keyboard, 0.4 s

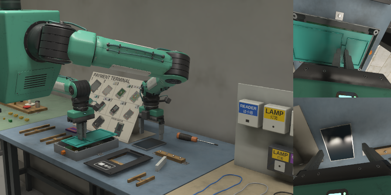R 19 583 1722, 0 100 0, 70 0 -71, 110. L -279 570 1656, 0 100 1, -69 1 -72, 10. Base. Camera 638, 0 23 97, 100 0 0

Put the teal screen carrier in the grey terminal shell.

R> a5 f36 w4 L> a10 f5 s9 q1 x9
